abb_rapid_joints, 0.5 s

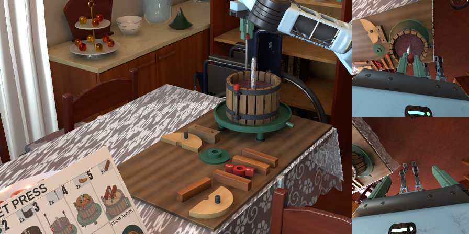R joints 151 28 -90 99 -57 101 -105, 420 -100 418, 0 0 -100, 0 -100 0, 110. L joints -26 125 67 95 112 -99 27, 494 351 341, -3 2 -100, -18 -98 -1, 16. Torso joints 406. Base. Camera -861 1655 906, 73 -54 -42, -60 -80 -3
T_ROB_R: MoveAbsJ [151.2,27.9,-89.6,99.5,-56.8,100.7,-105.1], vmax, fine, tool0;
T_ROB_R: g_MoveTo 110.0;
T_ROB_L: MoveAbsJ [-25.6,125.4,67.0,94.5,112.0,-99.0,26.8], vmax, fine, tool0;
T_ROB_L: g_MoveTo 16.3;
Set_torso [406.3];
Set_base [0.0,0.0,0.0];

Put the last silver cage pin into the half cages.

T_ROB_L: MoveAbsJ [-24.2,133.7,66.7,101.2,117.8,-92.4,48.9], vmax, fine, tool0;
T_ROB_L: g_MoveTo 0.3;
Set_base [-0.1,0.3,0.0];
